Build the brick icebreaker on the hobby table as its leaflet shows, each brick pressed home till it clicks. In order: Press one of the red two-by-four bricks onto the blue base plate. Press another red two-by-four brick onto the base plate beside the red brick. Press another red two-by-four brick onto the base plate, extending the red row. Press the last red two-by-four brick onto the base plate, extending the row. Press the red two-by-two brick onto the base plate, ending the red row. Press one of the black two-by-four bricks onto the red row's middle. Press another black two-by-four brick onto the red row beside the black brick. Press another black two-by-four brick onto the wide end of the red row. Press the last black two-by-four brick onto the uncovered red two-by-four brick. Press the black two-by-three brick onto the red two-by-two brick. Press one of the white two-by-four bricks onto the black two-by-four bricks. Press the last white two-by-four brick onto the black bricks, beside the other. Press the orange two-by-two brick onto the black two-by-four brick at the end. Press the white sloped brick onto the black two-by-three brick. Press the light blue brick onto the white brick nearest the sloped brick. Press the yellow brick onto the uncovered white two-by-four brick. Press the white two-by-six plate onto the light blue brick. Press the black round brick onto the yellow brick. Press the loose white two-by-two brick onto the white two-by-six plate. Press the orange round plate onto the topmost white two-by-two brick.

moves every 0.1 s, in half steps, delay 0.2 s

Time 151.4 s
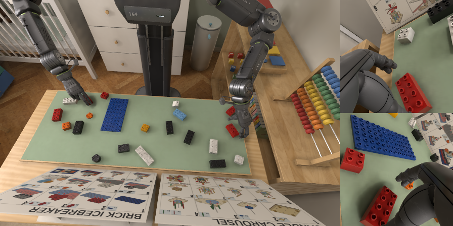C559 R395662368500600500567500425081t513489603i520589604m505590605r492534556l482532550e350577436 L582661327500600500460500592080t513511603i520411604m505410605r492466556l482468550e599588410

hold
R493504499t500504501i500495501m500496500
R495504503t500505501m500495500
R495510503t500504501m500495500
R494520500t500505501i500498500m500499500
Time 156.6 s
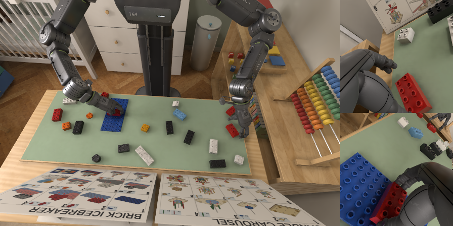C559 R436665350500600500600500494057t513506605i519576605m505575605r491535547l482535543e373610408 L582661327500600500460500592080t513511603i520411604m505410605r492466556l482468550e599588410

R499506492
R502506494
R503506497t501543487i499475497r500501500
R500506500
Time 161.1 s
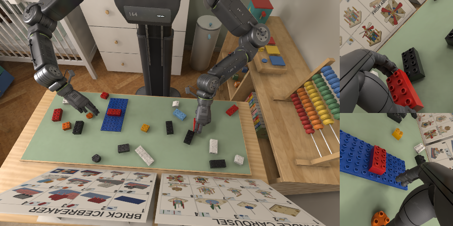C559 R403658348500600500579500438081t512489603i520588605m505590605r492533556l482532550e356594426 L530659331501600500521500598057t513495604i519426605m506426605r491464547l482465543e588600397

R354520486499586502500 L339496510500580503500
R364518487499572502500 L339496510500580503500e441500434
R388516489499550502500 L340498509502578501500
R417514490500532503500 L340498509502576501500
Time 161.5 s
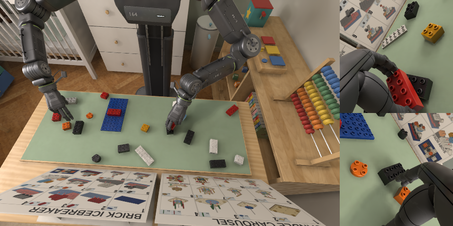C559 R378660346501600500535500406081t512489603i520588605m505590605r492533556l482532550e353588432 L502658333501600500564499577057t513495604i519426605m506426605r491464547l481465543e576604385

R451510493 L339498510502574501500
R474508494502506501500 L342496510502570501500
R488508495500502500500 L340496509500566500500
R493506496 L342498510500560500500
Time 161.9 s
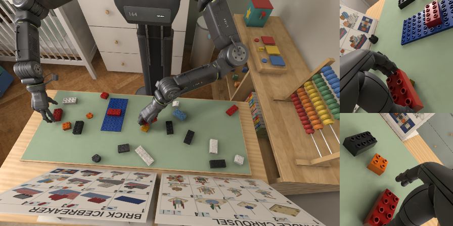C559 R366661345500600500517500401081t512489603i520588605m505590605r492533556l482532550e353587432 L474657336501600501592499540057t513495604i519426605m506426605r491464547l481465543e556603372

L348500510499552502500
L362506508500540503500
L394514504500528503500
L429520500500516500500
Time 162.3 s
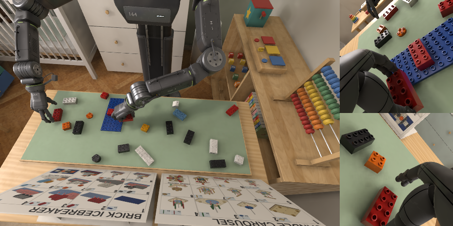C559 R365662345500600500516500401081t512489603i520588605m505590605r492533556l482532550e353587432 L447656338501600500600499505057t513495604i519426605m506426605r491464547l481465543e531602366

L463518497
hold
hold
hold
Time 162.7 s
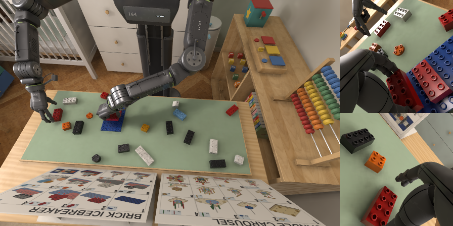C559 R365662345500600500516500401081t512489603i520588605m505590605r492533556l482532550e353587432 L435658339501600500600499495057t513495604i519426605m506426605r491464547l481465543e520603366

hold
L497524500499500502500
L495540506
L495540509500500503500
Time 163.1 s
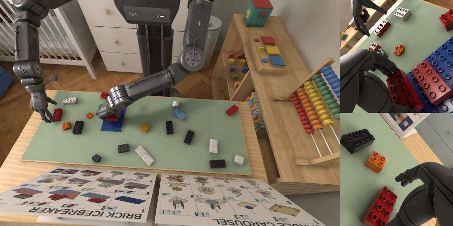C559 R365662345500600500516500401081t512489603i520588605m505590605r492533556l482532550e353587432 L435659339500600500600499495057t513495604i519426605m506426605r491464547l481465543e521603367

L492528509
hold
L494510500
L498508496
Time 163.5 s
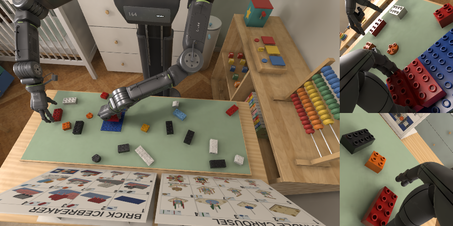C559 R365662345500600500516500401081t512489603i520588605m505590605r492533556l482532550e353587432 L435664341499600500600501495057t513495604i519426605m506426605r491464547l481465543e520605368

L501508496
L504506495
hold
L498506493
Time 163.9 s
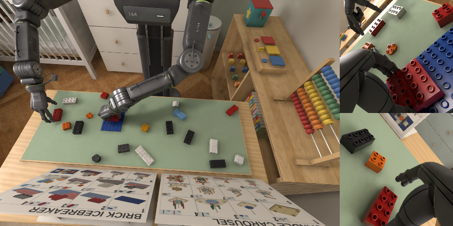C559 R365662345500600500516500401081t512489603i520588605m505590605r492533556l482532550e353587432 L435664342499600500600501495057t513495604i519426605m506426605r491464547l481465543e521606369

L494510492
L494516492
L495522493
L495528493t502454487i499524497m498523495
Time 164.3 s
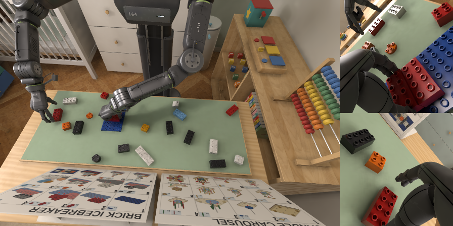C559 R366661346500600500516500401081t512489603i520588605m505590605r492533556l482532550e353587432 L436665342499600500600501495057t514496604i520426605m506426605r491464547l481465543e520606369

L495532493
L495532493t503453486m499522495
hold
R491508492
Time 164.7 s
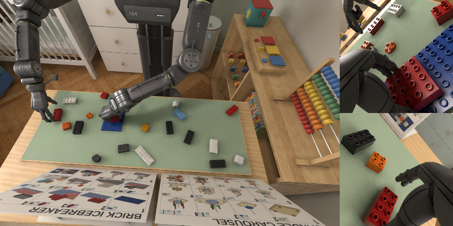C559 R366661346500600499516500401081t512489603i520588605m505590605r492533556l482532550e353587432 L435666342499600500600501495057t513496604i520427605m505427605r491464547l481465543e520606369

hold
hold
R491528492t500503501i500497501m500497500 L497516495t502463493i498518498m499517497e527500496
R491546492503498500500t500509501i500492501m500491500 L497508495500500500500t500487500i499506500m500506500
R491544492t500512501i500488500m500487500 L495508493t500501500i500499500m500499500
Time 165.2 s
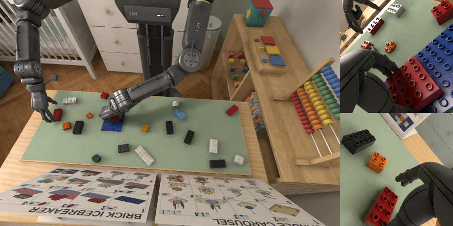C559 R366661346500600499516500401081t512489603i520588605m505590605r492533556l482532550e353588432 L435666342499600500600501495057t514496604i520427605m506427605r491464547l481465543e519606369

R492526494t500512500m500488500 L497506495t500501500
Rt500511500i500495498m500489500 Lt500501500i500498500m500498500
Rt500506500i500499499m500495500 Lt500501500i500497500m500498500
Rt501509501i500496501 Lt500504499i500494500m500494500r500501501l500501501
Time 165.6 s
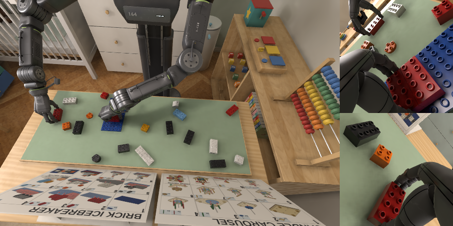C559 R366667345500600501517501402061t512502604i520576605m505576605r492533556l482532550e354591431 L435666341499600500600501495062t514500604i520425605m506425605r491464547l481465543e520606369

Rt502526498i500487501m500489499r500500498l500501498 L495506496t499508499i500490500m500490500r501502503l500500502
Rt503541491i499479498m499481496l501500498 Lt499510499i500489499m500488500r500501505l500501503
Rt503545488i498476497m499477495r500500497l501500498 Lt499508499l501502505
Rl501501498 Lr500500502l501501503
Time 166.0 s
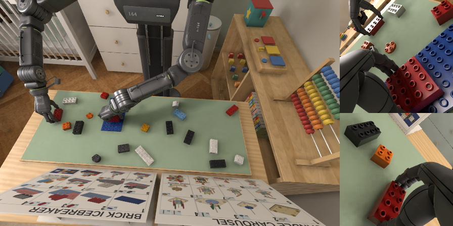C559 R366667345500600501517501402058t513504605i520575606m506575605r492533555l482533549e354591431 L435666341499600500600501495076t513505604i520416605m506417605r492466549l481465544e520606369

Rr500500498l501500498 Lt500501500r500500502l500500502
R494504495r500500498l500500498 L497504495l500500501
R502482494i499476497r500500498l500500498 L497498495r500500502
R518456491500498500500 L498490496r500500502l500500501
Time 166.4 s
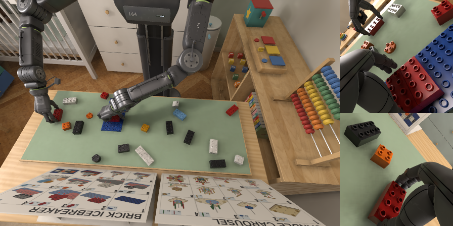C559 R366667345500600501517501402057t513505605i519575605m505575605r492533552l483533546e354591431 L435666342499600500600501495080t513511603i520411604m506411605r491466553l482466548e520606369

R557446485500478500500t503544487r500500498l500501498 L505472497
R599452479498456499500 L520454498
R630472474500432497500 L558450502500496500500r500500501
R642486471501416498500r500501498l500501499 L598460505500492500500
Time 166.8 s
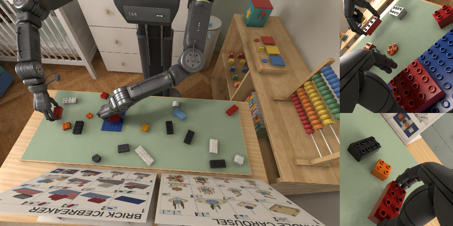C559 R372660344499600500524500403057t512505605i519575605m505575605r492533550l482534544e353588432 L436662342499600500600501495080t513511603i520411604m506411605r491466555l481466549e521605368

R644494470501404498500 L631482509502488501500e664490511
R641496470501400498500 L646498511503484500500
R641498470500400497500 L650508515503482500500
R642500471500402497500m500477495r500501499 L650512515501480498500
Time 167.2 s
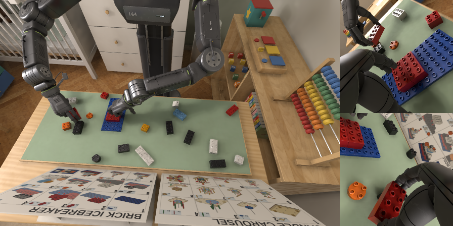C559 R397656340499600501568501426057t512505605i519575605m505575605r492534548l482535543e357595424 L453655343498600499600502500080t513511603i520411604m506411605r491466555l481466549e539603367

R641500470500410497500 L651512513501478498500
R634502472500422500500e577526403 L651512513501476498500
R606510477500446500500e565516424 L651512513501474498500
R574520484500466500500 L651512513503474500500
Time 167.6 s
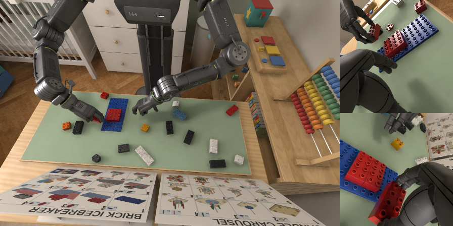C559 R422656335500600501597500475057t512505605i520575605m505575605r492535547l482535543e369605407 L480656345498600499599502513080t513511603i520411604m506411605r491466555l481466549e564601375

R537518490 L651510513504474498500
R514512493 L650510515503474497500
L650510515501474498500
L649512513501474498500
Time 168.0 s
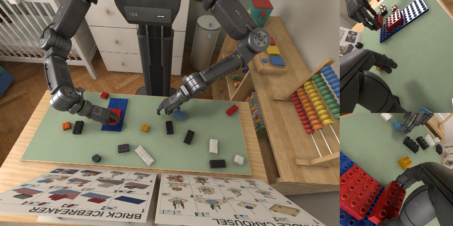C559 R435658333500600501600500496057t512505605i520575605m505575605r492535547l482535543e380608395 L511658348499600500595501531080t513511603i520411604m506411605r491466555l481466549e589593392

R498506496 L650510512501474498500
L650512512501474498500
L649510513501474498500
L646510514501476498500
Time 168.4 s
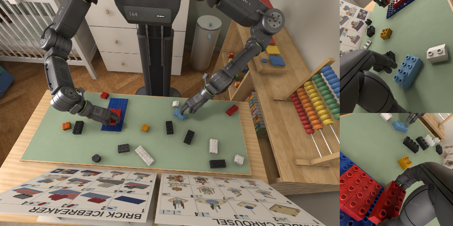C559 R435658333500600501600500495057t512505605i520575605m505575605r492535547l482535543e380608395 L538659351499600500589501545080t513511603i520411604m506411605r491466555l481466549e600582407

L646508514501478498500
L646508511498480499500
L641508510498482499500
L631508509500484497500
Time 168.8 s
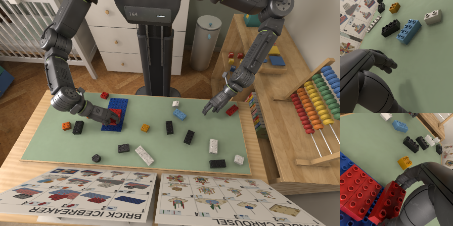C559 R435658333500600501600500495057t512505605i520575605m505575605r492535547l482535543e380608395 L564661354499600500582501557080t513511603i520411604m506411605r491466555l481466549e605572417

L606506508501488498500
L577504505
L543502499
hold
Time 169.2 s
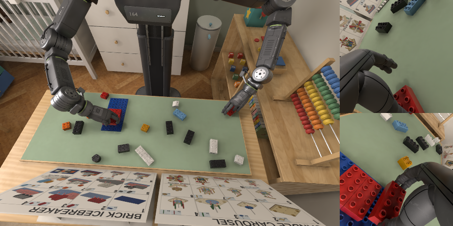C559 R435658333500600501600500495057t512505605i520575605m505575605r492535547l482535543e380608395 L585662356499600499577501564080t513511603i520411604m506411605r491466555l481466549e606568421

L501502496
hold
L494502498
R497506497
R497526495
